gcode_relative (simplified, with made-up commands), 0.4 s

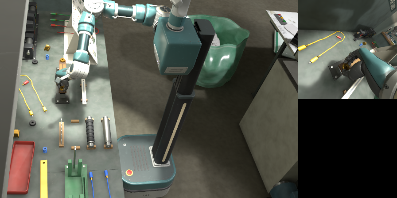R 546 -5 94, 0 -1 -100, 56 -83 1, 18, tips 16 29 124, 23 62 125, 6 62 125, -10 42 56, -22 41 51. Base. Camera 574 1259 1389, -25 -65 -72, -97 18 18

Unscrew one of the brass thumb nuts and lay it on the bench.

G91 G1 X0.2 Y0.4 Z0.0 A0.1 B0.3 C47.9 S3.2
M100 (thumb) -1.2 0.8 -0.1
M100 (ring) -0.5 1.1 -0.5
